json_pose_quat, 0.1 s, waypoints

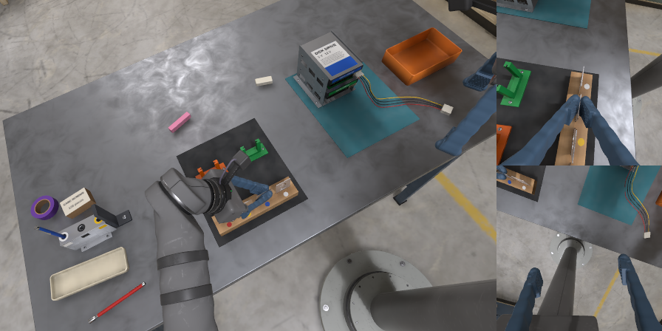R 327 -94 306, 0 0 -100, 19 -98 0, 124. L 534 155 69, -20 -60 -77, -95 32 0, 0. Camera 358 313 709, 35 -26 -90, -72 -69 -8
{"right": {"position": [0.327, -0.094, 0.306], "rotation": [0.001, -0.995, -0.096, 0.000], "gripper": 0.124}, "left": {"position": [0.534, 0.155, 0.069], "rotation": [0.273, 0.550, -0.764, 0.198], "gripper": 0.000}}

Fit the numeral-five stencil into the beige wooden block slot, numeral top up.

{"left": {"position": [0.534, 0.155, 0.067], "rotation": [0.276, 0.549, -0.764, 0.199], "gripper": 0.009}}
